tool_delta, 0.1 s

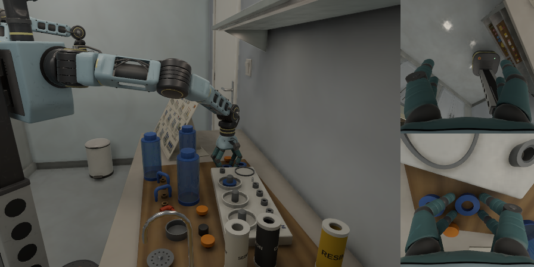R 104 448 935, 0 100 0, -94 0 -35, 40, tips 19 -28 131, 19 28 131, -19 28 131, -19 -28 131. L -605 145 1358, 0 100 0, 84 0 -55, 112, tips 19 66 131, 19 -66 131, -19 -66 131, -19 66 131. Base. Camera 470, 0 32 95, 100 0 0

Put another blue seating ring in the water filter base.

R500500501500500500487t500512500i500489500m500488500r500511500 L500500500 B500500500
